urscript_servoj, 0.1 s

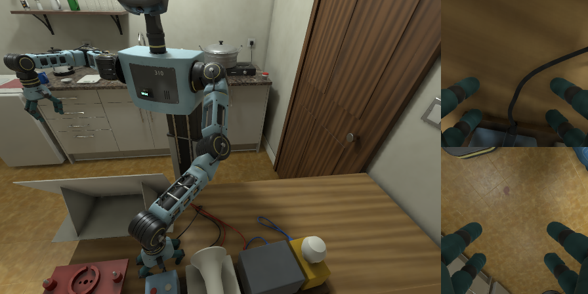R joints 95 126 -86 127 92 -98 14, 237 -501 260, 0 -1 -100, 98 -22 0, 64, tips 19 -40 131, 19 40 131, -19 40 131, -19 -39 131. L joints 50 17 -40 50 43 -89 -30, 572 226 32, -6 -3 -100, -70 72 2, 66, tips 19 41 125, 19 -41 125, -19 -42 125, -19 41 125. Torso joints 819. Base. Camera 780 465 697, -76 -22 -61, -29 96 2
servoj([1.6604, 2.1988, -1.5043, 2.2130, 1.6042, -1.7098, 0.2363]) # right
rq_move(110) # right
set_thumb([0.019, -0.040, 0.131]) # right
set_index([0.019, 0.040, 0.131]) # right
set_middle([-0.019, 0.040, 0.131]) # right
set_ring([-0.019, -0.039, 0.131]) # right
servoj([0.8664, 0.3024, -0.7053, 0.8647, 0.7430, -1.5597, -0.5204]) # left
rq_move(104) # left
set_thumb([0.019, 0.041, 0.125]) # left
set_index([0.019, -0.041, 0.125]) # left
set_middle([-0.019, -0.042, 0.125]) # left
set_ring([-0.019, 0.041, 0.125]) # left
set_torso([0.819])
set_base([0.000, 0.000, 0.0000])

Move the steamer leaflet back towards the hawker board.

servoj([1.6606, 2.1998, -1.5042, 2.2137, 1.6043, -1.7098, 0.2359]) # right
rq_move(109) # right
set_index([0.019, 0.040, 0.132]) # right
set_middle([-0.019, 0.041, 0.131]) # right
set_ring([-0.019, -0.040, 0.131]) # right
servoj([0.8610, 0.3126, -0.7022, 0.8931, 0.7452, -1.5752, -0.5112]) # left
set_thumb([0.019, 0.042, 0.126]) # left
set_middle([-0.019, -0.041, 0.125]) # left
set_ring([-0.019, 0.041, 0.126]) # left
set_base([0.000, 0.000, -0.0001])
